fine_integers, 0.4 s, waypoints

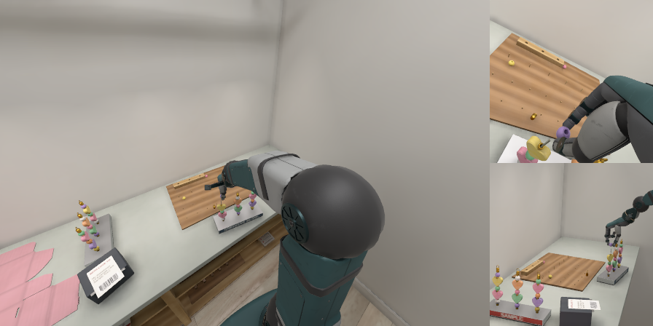R 520 5 194, 2 12 -99, 98 -19 0, 6, tips 15 31 124, 16 60 126, 6 44 67. Base. Camera 19 135 717, 74 -35 -57, -43 -90 0
51975,536,19377,-23633,-19463,-1402,588,1538,3102,12441,1584,6020,12575,639,4360,6709,0,0,0

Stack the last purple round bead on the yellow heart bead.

52023,777,19333,-23612,-19428,-1376,0,1611,3674,12322,1610,5563,12431,628,4349,6770,7,-1,1
